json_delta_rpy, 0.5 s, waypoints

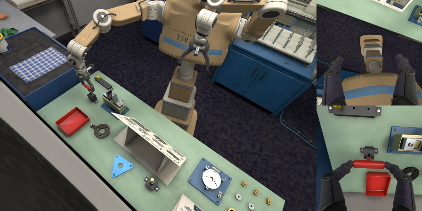R 422 -570 140, 0 -1 -100, 33 94 -1, 73, tips 0 -47 146, 0 43 147. L 281 38 416, 0 0 -100, 0 -100 0, 126, tips 0 75 146, 0 -74 147. Base. Camera 989 41 1004, -56 -13 -82, -31 95 6

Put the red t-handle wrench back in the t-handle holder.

{"right": {"position": {"x": 0.3, "y": -0.2, "z": 0.2}, "grip": 0.66, "thumb": {"thumb_x": 0.0, "thumb_y": -6.0, "thumb_z": 0.0}, "index": {"index_x": 0.0, "index_y": 5.8, "index_z": 0.6}}, "left": {"position": {"x": 0.1, "y": 0.0, "z": -0.1}}, "base": {"forward": -0.1, "left": 0.0, "turn_left": 0.0}}
